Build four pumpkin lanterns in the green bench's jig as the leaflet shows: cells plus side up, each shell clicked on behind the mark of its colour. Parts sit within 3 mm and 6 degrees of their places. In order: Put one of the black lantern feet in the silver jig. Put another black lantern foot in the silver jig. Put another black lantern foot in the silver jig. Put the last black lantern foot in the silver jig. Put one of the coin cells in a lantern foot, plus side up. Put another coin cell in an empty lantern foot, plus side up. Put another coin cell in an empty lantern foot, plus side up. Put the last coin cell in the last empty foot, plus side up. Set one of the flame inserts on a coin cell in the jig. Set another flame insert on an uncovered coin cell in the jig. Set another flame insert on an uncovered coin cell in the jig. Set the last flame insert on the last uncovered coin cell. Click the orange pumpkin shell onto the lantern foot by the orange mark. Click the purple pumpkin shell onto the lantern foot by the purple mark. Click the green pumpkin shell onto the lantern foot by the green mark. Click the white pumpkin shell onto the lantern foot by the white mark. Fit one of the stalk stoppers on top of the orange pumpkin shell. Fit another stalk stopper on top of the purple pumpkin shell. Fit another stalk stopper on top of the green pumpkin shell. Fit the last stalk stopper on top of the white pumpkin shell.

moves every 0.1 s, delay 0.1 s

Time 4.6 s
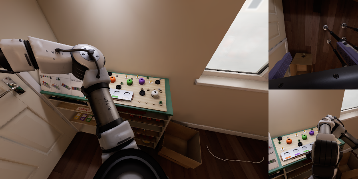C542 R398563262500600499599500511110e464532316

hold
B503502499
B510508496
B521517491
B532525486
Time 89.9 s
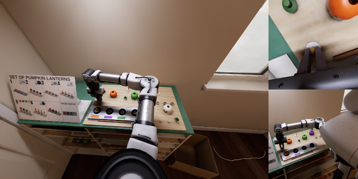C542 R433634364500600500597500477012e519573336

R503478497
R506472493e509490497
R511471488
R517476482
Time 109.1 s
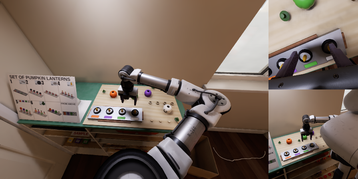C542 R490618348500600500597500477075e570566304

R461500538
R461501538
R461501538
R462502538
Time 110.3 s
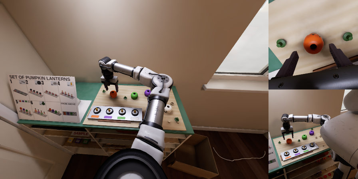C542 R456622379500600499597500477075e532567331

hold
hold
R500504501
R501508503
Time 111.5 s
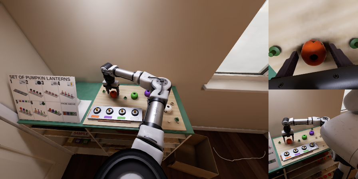C542 R457633381500600500597500477075e532572332

hold
hold
R500500500500500500475
hold
hold
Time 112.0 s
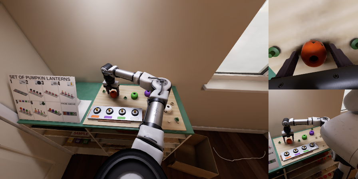C542 R457634381500600500597500477075e532572332

hold
hold
hold
R500498500500500500490
R500488499500498500490
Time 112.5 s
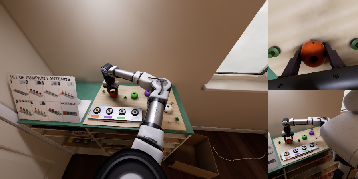C542 R457633381500600500597500477057e532572332

R498476496500496500500e501492499
R495468491500491500500
R492467485500487500500
R488471478499484500500
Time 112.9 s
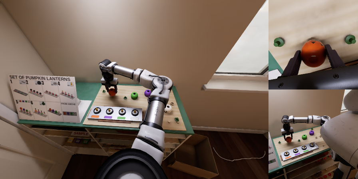C542 R456624378500600500599500486057e532570331

R484478472499484500500
R480485465499483500500
R478491461500481500500
R476496458500480500500
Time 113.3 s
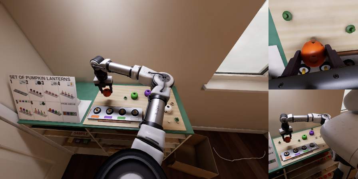C542 R448615363500600500599500513057e531564331

R476500457499480500500
R476503456499481500500
R477506459499482500500
R482509468500486500500
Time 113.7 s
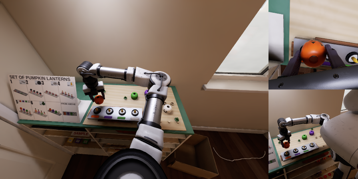C542 R438616346500600500592500540057e527564333

R489511480500491500500
R495508491
hold
hold
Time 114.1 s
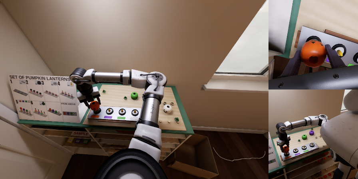C542 R436619340500600500588500547057e525565333

R500500500
R500501500
R500505500
R500509500
R501512500
R501513500
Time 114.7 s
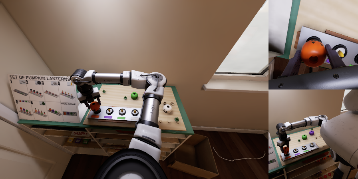C542 R435621340500600500588500547057e525567334

R500512500
R500511500
R500510500
R500509500
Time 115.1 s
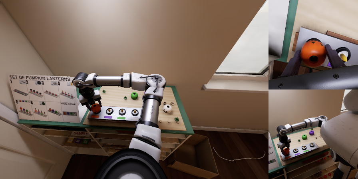C542 R436626340500600500588500547057e525569334

R500508500
R500511500
R500513500
R500514500
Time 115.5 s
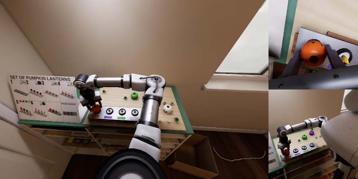C542 R435628341500600501588500547057e525570334

R500514500
hold
hold
R500506500
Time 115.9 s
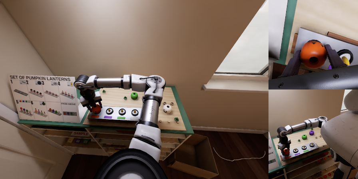C542 R435629341500600501588500547057e525570334

R500502500
R500499500
R500495499
R500494499
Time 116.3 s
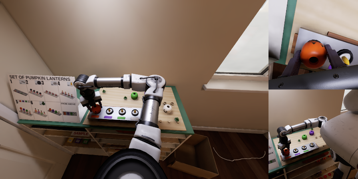C543 R436628340500600500588500547057e525570334

R500494500
hold
hold
hold
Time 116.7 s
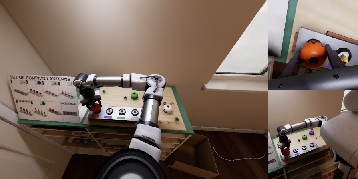C542 R436626340500600500588500547057e525569334

R500503500
R500506500
R500507500
R500506500500500500517
hold
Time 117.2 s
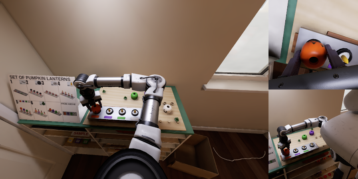C542 R435627340500600500588500547057e525570334

hold
hold
R500501500
hold
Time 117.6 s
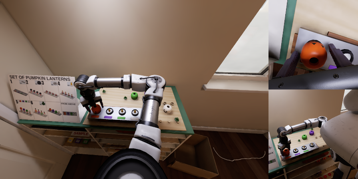C542 R436629340500600500588500547074e525570334

R500498500
R500488500
R501478500
R505471502500502500500
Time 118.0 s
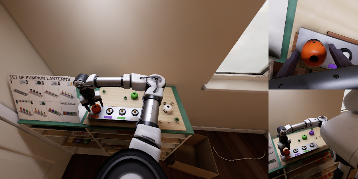C542 R436624340500600500588500547074e525568334

R511471505499504500500
R525479512500507500500
R537491517500510500500e531500488
R547498520500512500500
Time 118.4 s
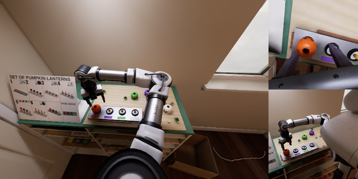C542 R443616344500600500591500541074e530564332

R550500522500513500500
R551500523500513500500
R550500523500513500500
R551501523500513499500
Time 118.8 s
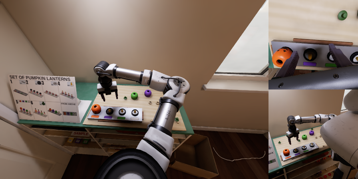C542 R465616354499600500598501521074e549566323

R551501523500514499500
R551500523500514500500
R551500523500513500500
R551500523500513499500
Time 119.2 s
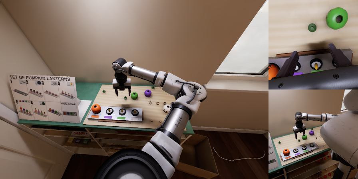C542 R486616364499600500600501502074e560566314

R551501523500513499500
R551500523500513500500
R552500522500513500500
R551500522500513499500
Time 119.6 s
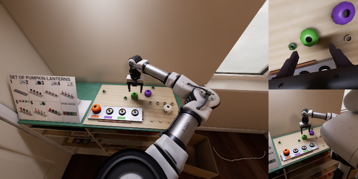C542 R505616373499600500599501485074e566566309

R550501522500513499500
R544504520501512500500
R536509516501510500500
R522514510500507499500
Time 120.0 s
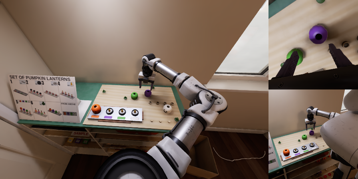C542 R524617381499600500595501468074e569567305

R511517505500505499500e501510500
R503512502e501510500
hold
hold
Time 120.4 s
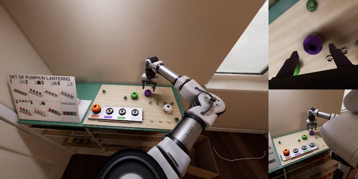C543 R528622383500600500593500462074e570570305

hold
R500504501
R501508502
R501513503
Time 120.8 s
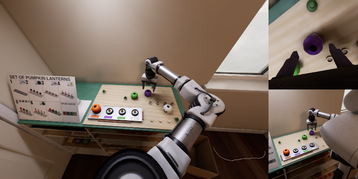C542 R528623384500600500593500462074e570571305

R501516502
R500518501
R500516500
R500513500
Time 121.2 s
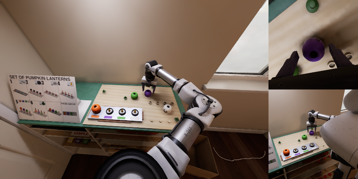C542 R528630384500600500593500462074e570574305

R500510500
R500506500
R500503500
hold
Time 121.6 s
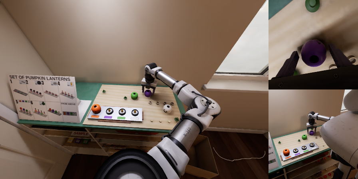C542 R528633384500600500593500462074e570576305

R500500500500500500476
R500500500
hold
hold
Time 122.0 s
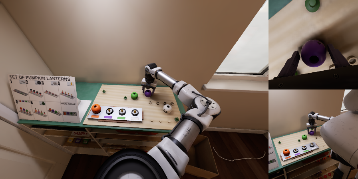C542 R528634384500600500593500462058e570576305

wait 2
R500498500500499500490
R499488499500498500500
R497477498500496500500
R492469495500491500500
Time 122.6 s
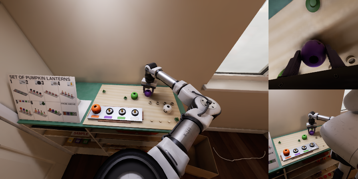C543 R528630384500600500593500464057e570573305

R486468492500487500500
R479471488500484500500
R473478483499483500500
R466485479499482500500
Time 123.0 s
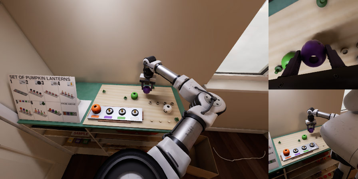C542 R523619381500600500598500480057e570569305

R462491477499482500500
R459495476500481501500
R459498475500480501500
R458500474499480500500
